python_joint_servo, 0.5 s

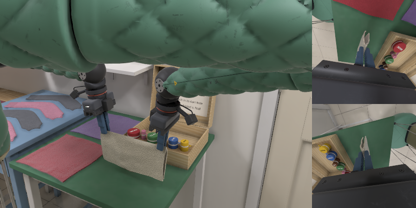R joints 91 70 -118 134 -109 62 -24, 515 -296 924, 4 14 -99, -100 -1 -4, 6. L joints 70 27 -94 125 -116 82 9, 517 -77 924, 5 -14 -99, 100 1 4, 6. Torso joints 773. Base. Camera -117 -612 1337, 82 44 -37, 47 -88 1
right.servo_j([1.590, 1.226, -2.057, 2.344, -1.896, 1.089, -0.411])
right.gripper.move(0.006)
left.servo_j([1.224, 0.468, -1.639, 2.176, -2.027, 1.433, 0.161])
left.gripper.move(0.006)
torso.move(0.773)
base.move(0.000, 0.000, 0.000)

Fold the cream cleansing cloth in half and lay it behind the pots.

right.servo_j([1.655, 1.245, -1.997, 2.356, -1.892, 1.115, -0.422])
right.gripper.move(0.007)
left.servo_j([1.299, 0.465, -1.598, 2.188, -2.035, 1.475, 0.158])
left.gripper.move(0.007)
